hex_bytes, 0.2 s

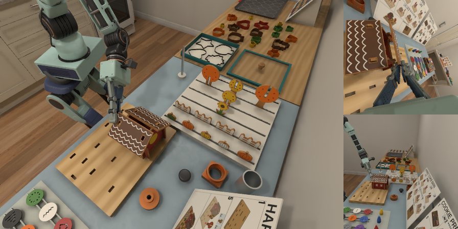R -190 468 346, 2 50 -87, -33 -82 -48, 5. Base. Camera 609, 0 79 61, 100 0 0

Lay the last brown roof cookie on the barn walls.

7F57BA800800800800FFF800800800
